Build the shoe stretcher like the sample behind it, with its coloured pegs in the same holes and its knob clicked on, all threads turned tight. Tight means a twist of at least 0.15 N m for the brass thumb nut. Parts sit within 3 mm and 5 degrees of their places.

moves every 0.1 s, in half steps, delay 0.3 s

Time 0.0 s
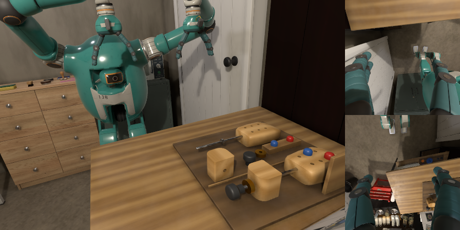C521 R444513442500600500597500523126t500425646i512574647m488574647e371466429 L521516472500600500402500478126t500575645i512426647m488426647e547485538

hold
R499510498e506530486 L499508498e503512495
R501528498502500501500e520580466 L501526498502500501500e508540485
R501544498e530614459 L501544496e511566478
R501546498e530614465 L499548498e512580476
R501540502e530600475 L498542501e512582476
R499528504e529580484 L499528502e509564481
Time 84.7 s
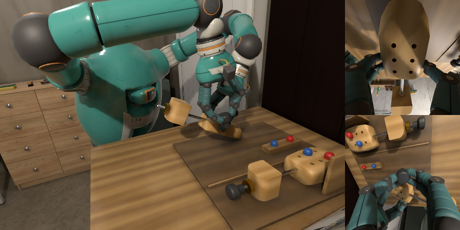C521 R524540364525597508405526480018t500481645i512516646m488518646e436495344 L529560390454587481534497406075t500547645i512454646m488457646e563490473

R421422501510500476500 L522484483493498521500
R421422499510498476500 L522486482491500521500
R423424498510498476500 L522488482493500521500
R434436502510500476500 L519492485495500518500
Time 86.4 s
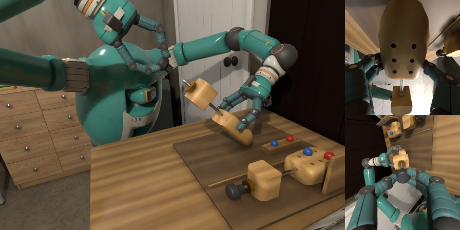C521 R492510365566571524429570487018t500482644i512516646m488518646e384496346 L538557382431567472536498407075t500547645i512453646m488457646e567505470

R507508502450444483500
R509508502445438482500
R509506504445438480500e508498498
R509508502445438480500
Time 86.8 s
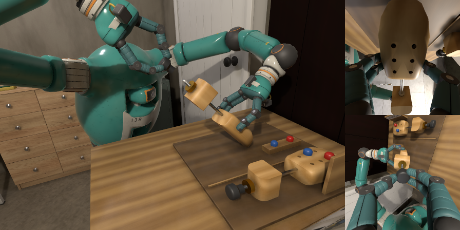C521 R493511365566571524446567449018t500482644i512516646m488518646e385496345 L538557382431567472536498407075t500547645i512453646m488457646e567505470

R507506502445440480500
R507506502454450484500
R505504503468464488500t500527486m500474488
R502502501484480494500
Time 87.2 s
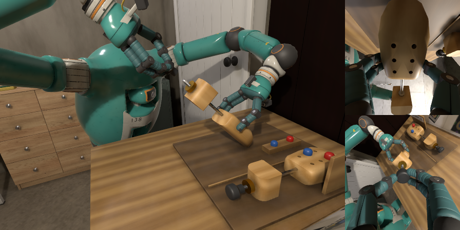C521 R494512366565572525482546413018t500482644i512516646m488518646e386496345 L538557382431567472536498407075t500547645i512453646m488457646e567505470

hold
hold
R504504501
R509508502500500500500
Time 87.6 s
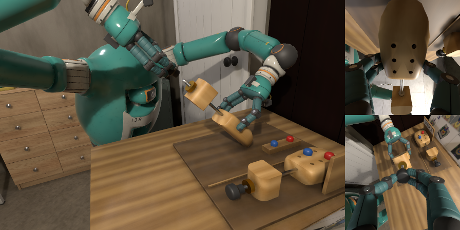C521 R495513366565572525506528404018t500482644i512516646m488518646e388497344 L538557382431567472536498407075t500547645i512453646m488457646e567505470

R514514505
R516516506
R514514506
R512510505
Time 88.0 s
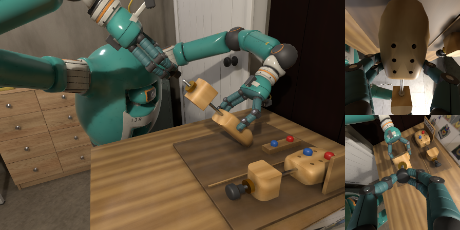C521 R496514367565572525506528404018t500482644i512516646m488518646e388498344 L538557382431567472536498407075t500547645i512453646m488457646e567505471

R507508502
R504506501
hold
R502500501
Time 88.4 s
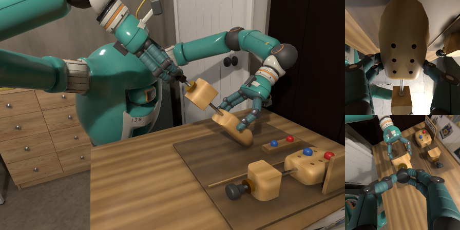C521 R499517368565572525506528404018t500482644i512516646m488518646e391498343 L538557382431567472536498407075t500547645i512453646m488457646e567505471

hold
hold
R502502499
R506506500
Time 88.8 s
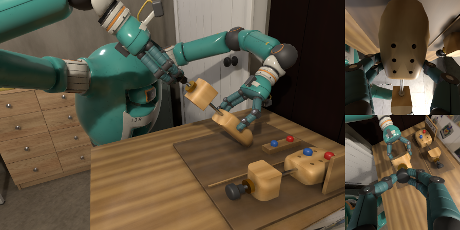C521 R500518368565572525506528404018t500482644i512516646m488518646e391498343 L538557382431567472536498407075t500547645i512453646m488457646e567505471

R509510504
R511510503
R512514505
R514518505
R516520506
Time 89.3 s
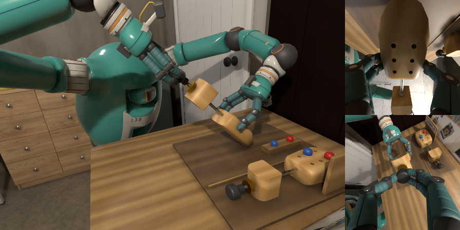C521 R500518368565572525506528404018t500481644i512516646m488517646e392499342 L538557382431567472536498407075t500547645i512453646m488457646e567505471

R516522506t500529485i500479491m500476490
hold
hold
R512516505
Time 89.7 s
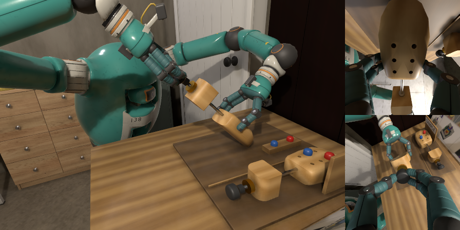C521 R501519369565571525506528404018t500481644i512516645m488517645e393499342 L538557382432567472536498407075t500547645i512453646m488457646e567505471

R507512504
R502506501
R499502498
R498498499
R496494499
hold
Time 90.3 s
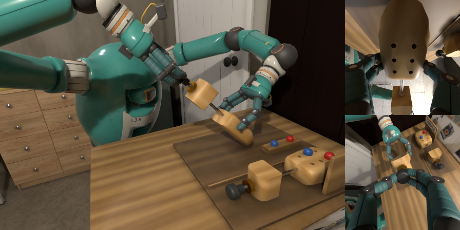C521 R501519369565572525506528404018t500481644i512516645m488517646e392499342 L538557382431567472536498407075t500547645i512453646m488457646e567505471

hold
R498496499
hold
Rt500522490i500484493m500481493
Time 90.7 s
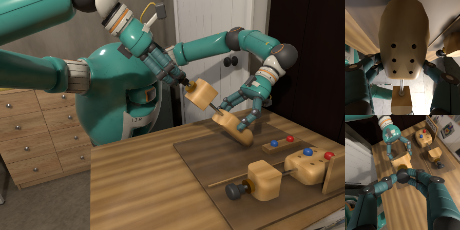C521 R500519368564572525506528404018t500481644i512516646m488517646e392499342 L538557382431567472536498407075t500547645i512453646m488457646e567505471

R498496499t500508497i500494498m500493498
Rt500499500i500501500m500501500
R497496497t500498500i500502500m500502500
R497496497t500498500i500503500m500503500
R495494497t500497500i500504500m500504500
R491490498t500495500i500507500m500505500
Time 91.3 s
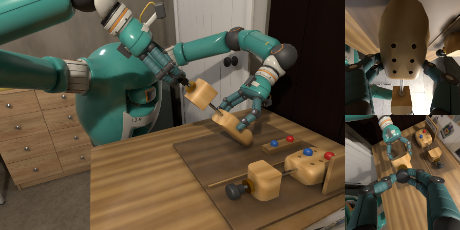C521 R500518368565572525506528404022t500479645i512517646m488519646e392499342 L538557382431567472535498407075t500547645i512453646m488457646e567505471

R484482494t500496500m500505500
R477476492 L502498501
R470474490t500499501i500502501 L503492503499500496500
R464474489 L504486507502500491500e494472502
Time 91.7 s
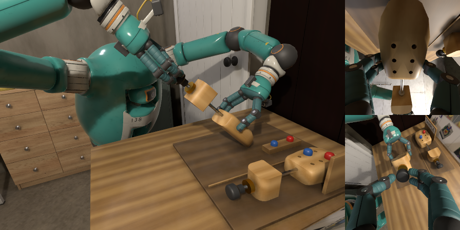C521 R498516368565572525506528404031t500475645i512523646m488523646e390498343 L538558382431567473535498407075t500547645i512453646m488457646e567505471

R459474486 L506492513505500482500e492462502
R459476486 L507502519507500473500
R468484488 L514514521509500464500
R481492493 L522518521512500459500
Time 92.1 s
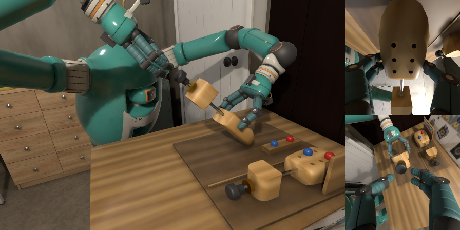C521 R492511365565572525506528404035t500473646i512526647m488526646e383497346 L539556383435571473535497407075t500547645i512454646m488457646e566501471

R493496496 L528522517512500459500
L529528517512500459500
L531530516512500459500
L531526516512500461500
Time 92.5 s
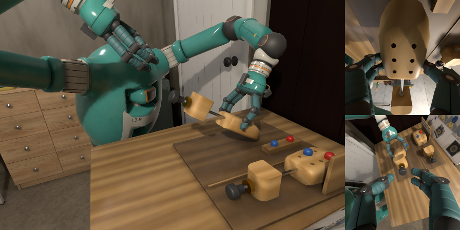C521 R486508363565572525506528404035t500473646i512526647m488526646e380497347 L543561388457588480534495406075t500547645i512454646m488457646e563492472

L526522512510500468500
L519520507507500473500
L510520506505500482500e482486480
L503520503503500489500
